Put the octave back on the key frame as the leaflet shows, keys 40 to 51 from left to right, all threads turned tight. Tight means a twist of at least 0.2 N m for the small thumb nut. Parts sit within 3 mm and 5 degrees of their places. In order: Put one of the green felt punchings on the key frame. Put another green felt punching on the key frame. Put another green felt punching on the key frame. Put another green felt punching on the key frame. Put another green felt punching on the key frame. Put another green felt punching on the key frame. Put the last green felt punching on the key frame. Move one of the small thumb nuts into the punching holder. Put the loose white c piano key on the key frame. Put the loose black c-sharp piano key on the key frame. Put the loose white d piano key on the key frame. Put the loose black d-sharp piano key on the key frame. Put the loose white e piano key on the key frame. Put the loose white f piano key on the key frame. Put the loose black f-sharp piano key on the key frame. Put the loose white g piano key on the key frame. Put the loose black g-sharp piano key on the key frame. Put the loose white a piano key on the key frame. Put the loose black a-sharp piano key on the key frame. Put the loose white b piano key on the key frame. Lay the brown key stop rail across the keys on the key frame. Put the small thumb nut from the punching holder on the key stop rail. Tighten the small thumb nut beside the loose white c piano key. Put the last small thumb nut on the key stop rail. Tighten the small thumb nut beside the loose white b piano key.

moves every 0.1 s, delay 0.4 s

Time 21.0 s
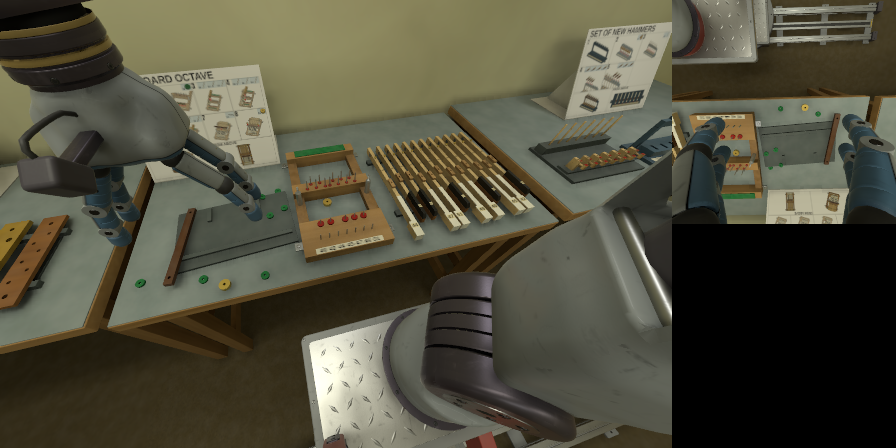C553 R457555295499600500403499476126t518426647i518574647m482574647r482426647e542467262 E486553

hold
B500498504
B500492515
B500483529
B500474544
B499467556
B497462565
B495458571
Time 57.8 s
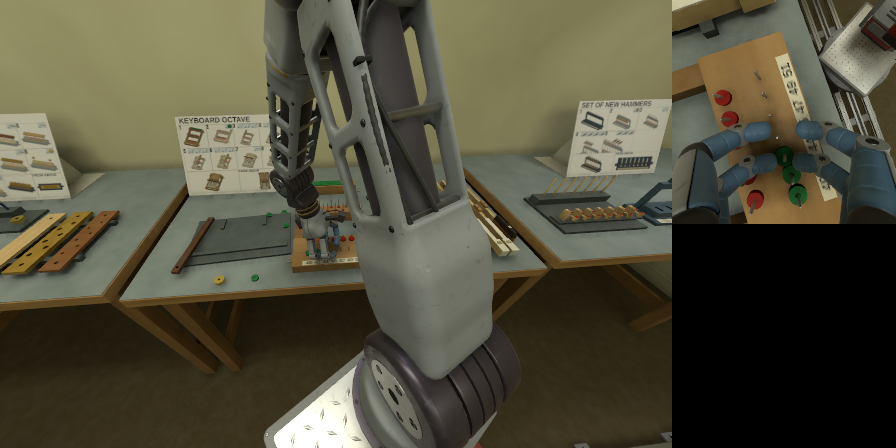C542 R497628360533594492478500402023t518480630i518519631m482516628r482484628e501488323 E465543

Rm500501501r500498501
Rm500503502r500497502
Rt500499501i500501500m500504502r500496502
Rt500498500i500502500m500504501r500496501
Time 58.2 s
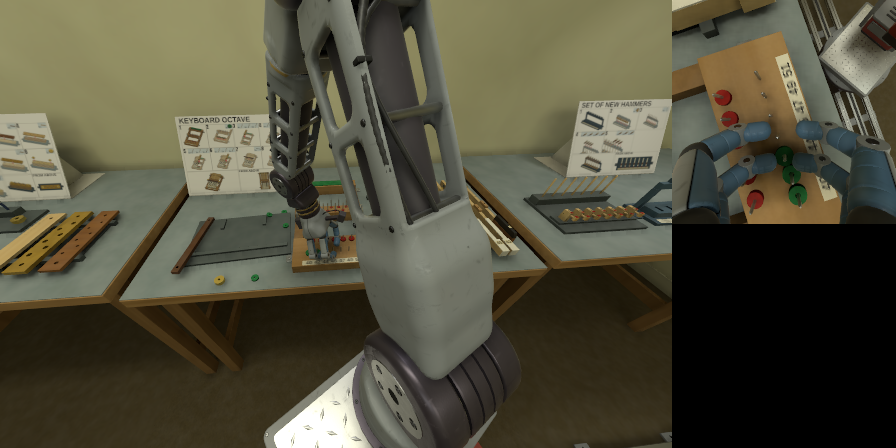C542 R497628360533594492478500402023t518480630i518520631m482516629r482484628e501488323 E465543

hold
Rt500499500r500498500
Rm500501500
hold
hold
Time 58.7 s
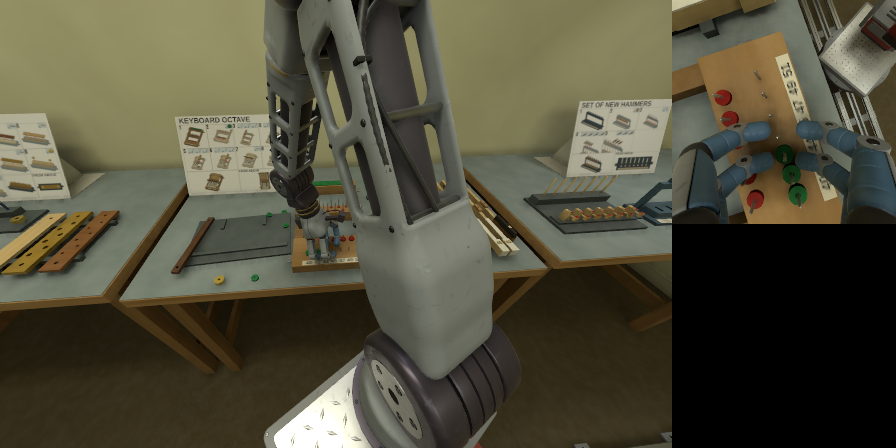C542 R497628360533594492478500402025t518479631i518520631m482520631r482480630e501488323 E465543

hold
R500492500
R499485499500501500500
R492479497500506500500
R483480494500513499500
R470489489499523498500
R458501484498532497500
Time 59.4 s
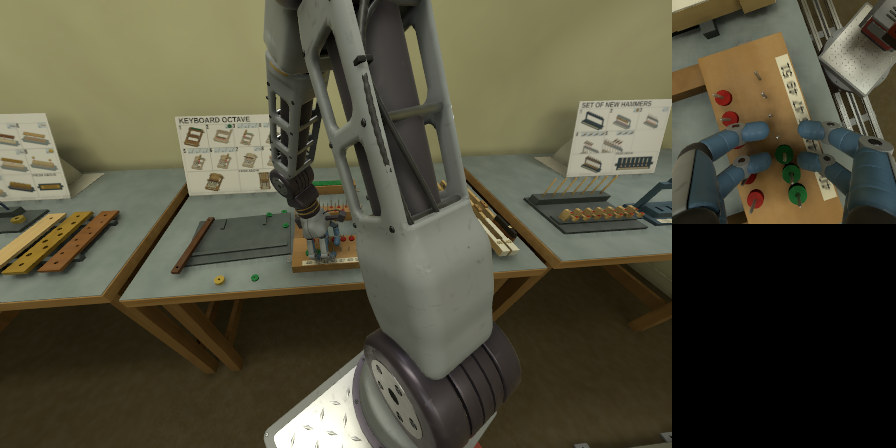C542 R497627360533594492478500402027t518478631i518521631m482521631r482478630e501488322 E465543

R450509481498538497500
R447511479498541497500
R446511479497542498500
R446511479497542498500
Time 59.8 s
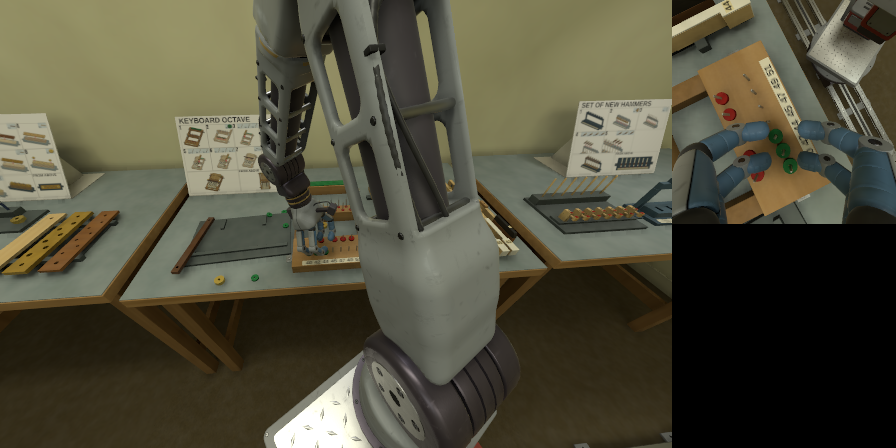C542 R490619357532594486460500408027t518478631i518522631m482521631r482478630e500486318 E465543

R449510480496540499500
R454510481497537500500
R464510485498530501500
R474510489498521501500
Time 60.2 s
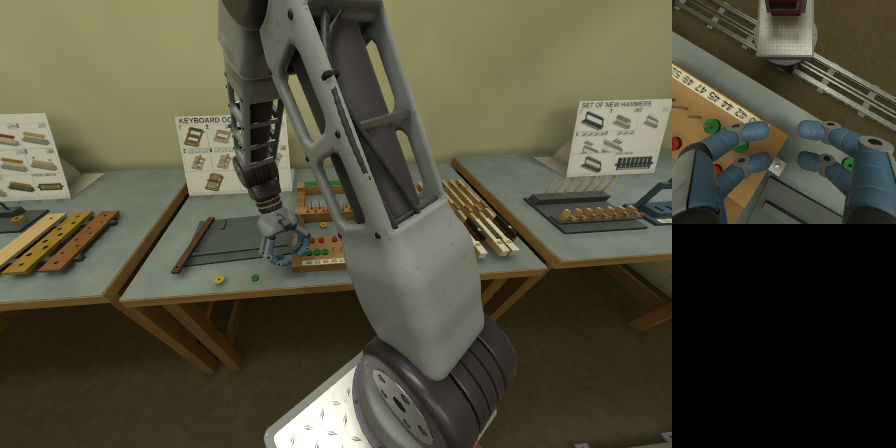C542 R468623347523592467417501445027t518478631i518522631m482521631r482478630e490492323 E465543

R486511494498512501500
R495511498
R500507500
hold
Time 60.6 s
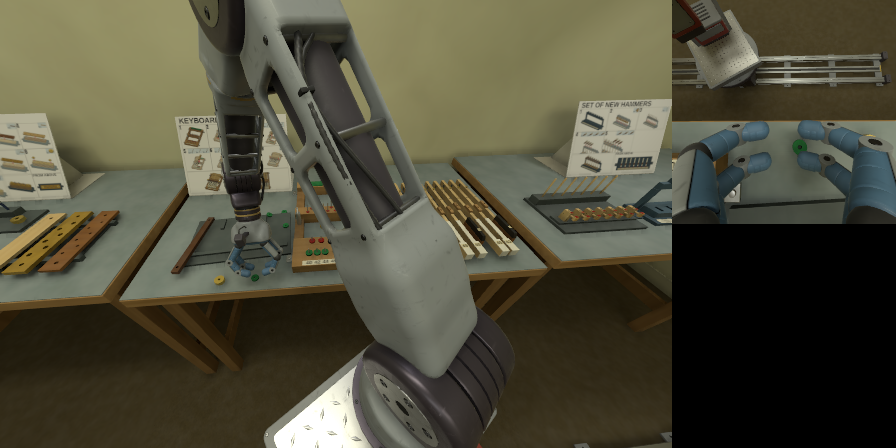C542 R448627339503590456400501494027t518478631i518522631m482521631r482478630e484496324 E465543

hold
hold
hold
R499506500
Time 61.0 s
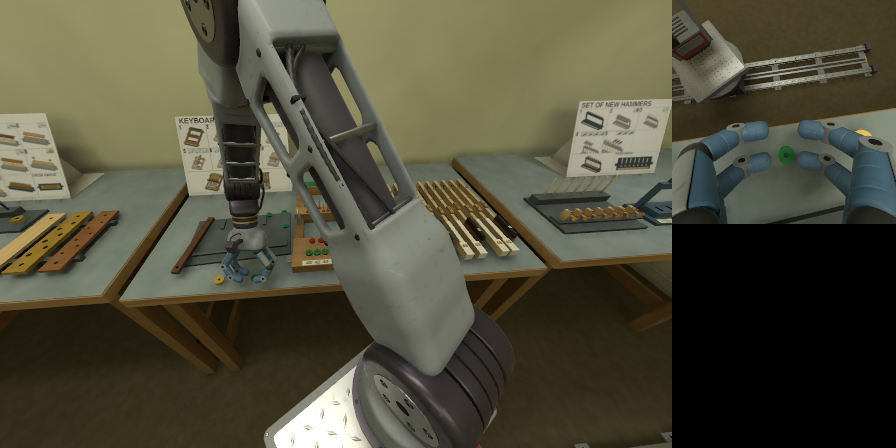C542 R444631338498589454400500504027t518478631i518522631m482521631r482478630e482499326 E465543

R499511500
R499512500
R499510500
hold
hold
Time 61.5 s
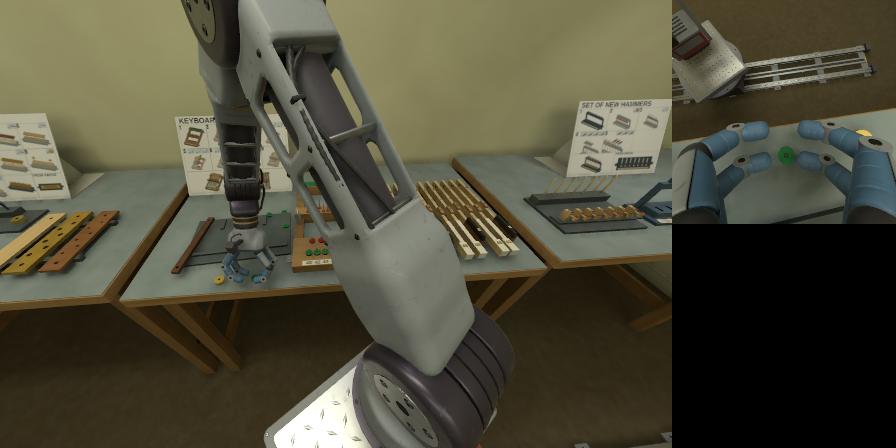C542 R444632338498589455400500504027t518478631i518522631m482521631r482478630e481499327 E465543

R501502500t500504500i500496500m500497501r500503501
Rt500506500i500495500m500496501r500504501
Rt500505500i500495500r500504501
R500502500t500503500i500495500m500496501r500504501
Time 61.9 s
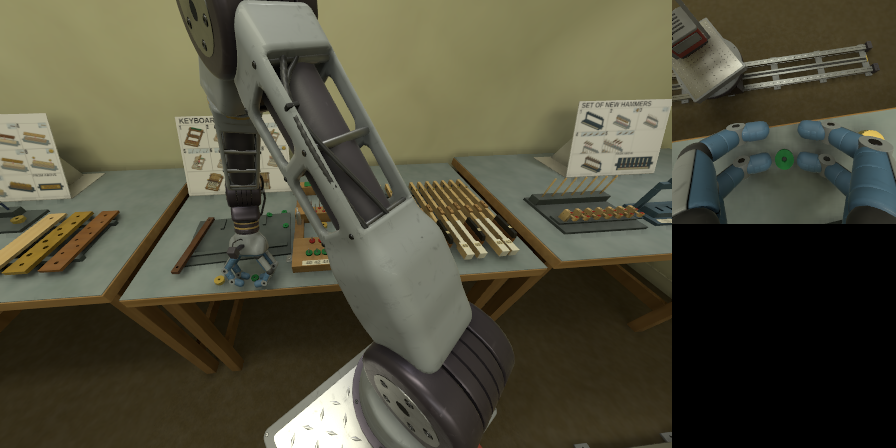C542 R443635338498589455400500504027t518478631i518522631m482521630r482478630e480501328 E465543

Rt500502500m500496501r500504501
Rt500499499i500498499m500499500r500501500
Rt500501498i500496497m500496498r500504498
Rr500504498
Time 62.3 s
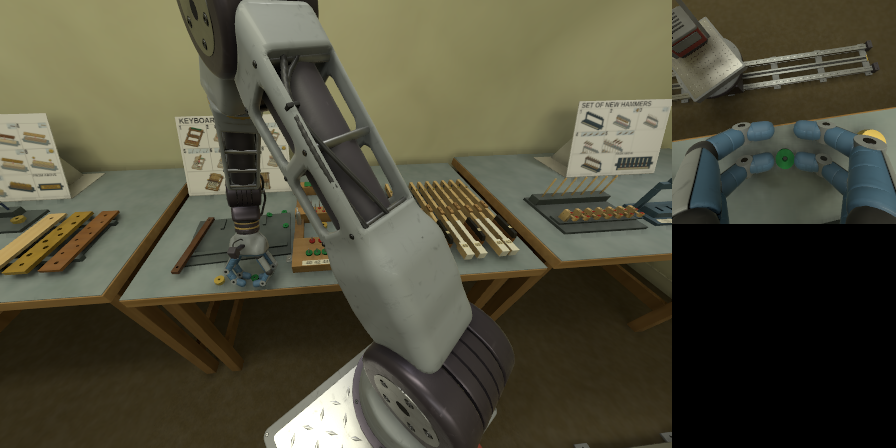C542 R444635338498589455400500504017t518484631i518517631m482518630r482482630e480501328 E465543

Rt500502499i500496498m500495498r500505498
Ri500497500
Rt500501500
hold
hold
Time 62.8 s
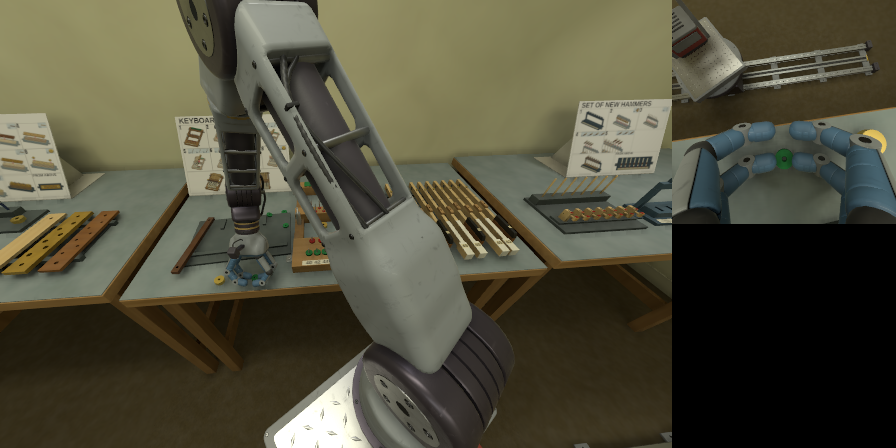C542 R443635338498589455400500504011t518485629i518512628m482516629r482484629e480501328 E465543

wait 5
R500495500
R501488500500501500500
R506480502500503500500
R513476505500507500500t500501500r500505499
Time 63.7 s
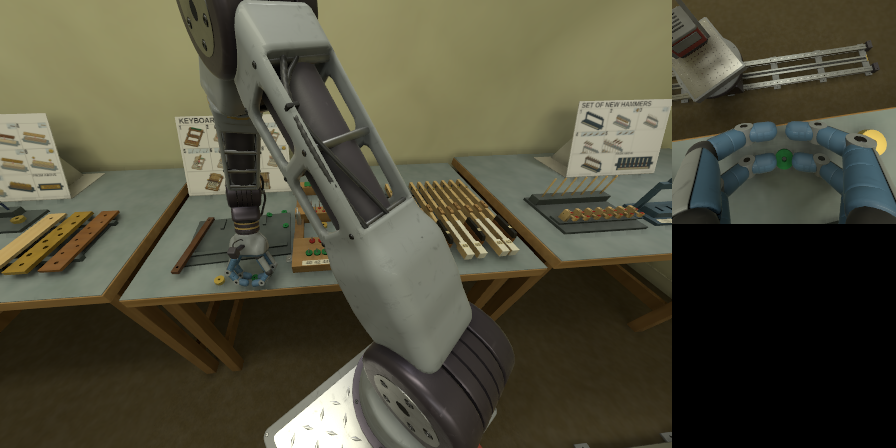C542 R443636338498589455400500504007t518486629i518509628m482516629r482484629e480501328 E465543

R527478511500516500500i500499499m500494498r500506498
R542484517500523500500t500502499i500498498r500507497
R551488521500528500500t500499501i500505502m500499501r500502500
R555489521500531499500t500499502i500505503m500499501
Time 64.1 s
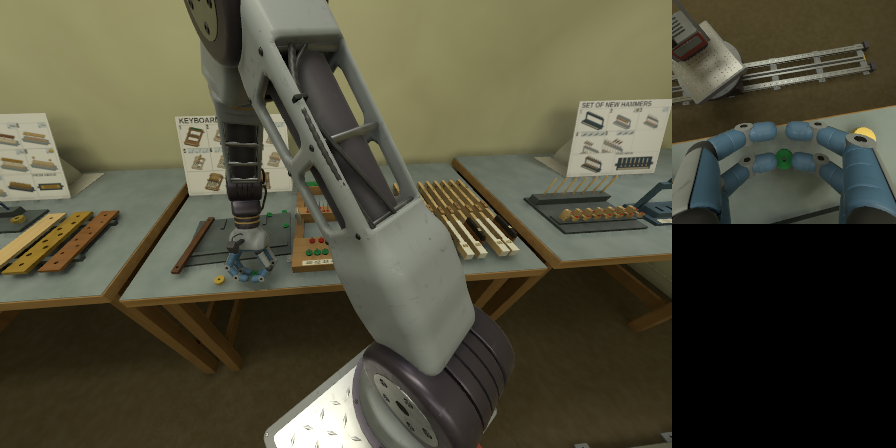C542 R445630338496589455400500507007t518486629i518509628m482515629r482484630e483498326 E465543

R556489521500532499500
R556490521500531500500m500498500r500502500
R552491520500529500500r500503500
R545492517500525499500m500497500
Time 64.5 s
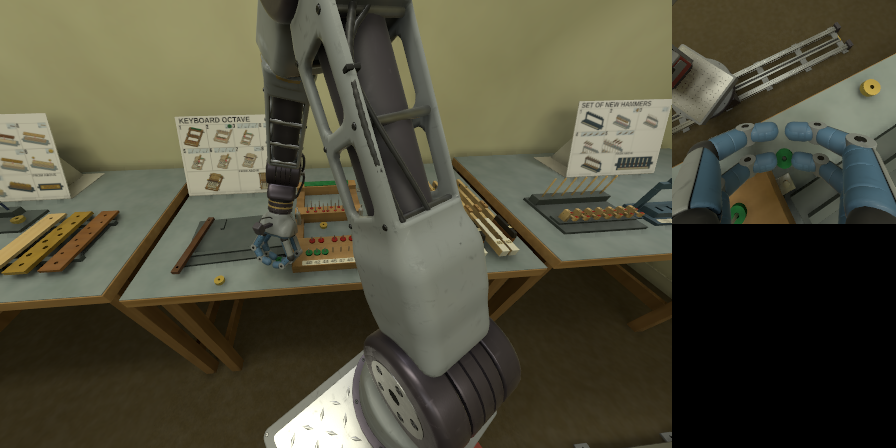C542 R463623346481589459409499541007t518487629i518510628m482515630r482485630e498490326 E465543

R534496513500519499500
R524500509500513499500r500503499
R513505505500507499500m500497499
R505509502500503500500r500504498
